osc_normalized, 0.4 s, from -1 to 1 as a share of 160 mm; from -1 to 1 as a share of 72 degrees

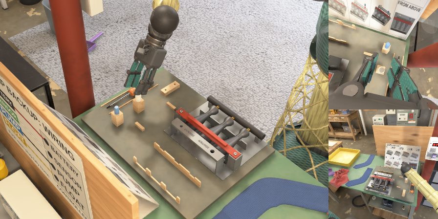R 644 -564 134, 50 -13 -86, -25 -97 0, 36. Camera 1481 71 1108, -59 -37 -72, -54 84 1

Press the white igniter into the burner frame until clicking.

[-0.007, -0.016, -0.046, 0.000, -0.003, -0.002, 0.35]
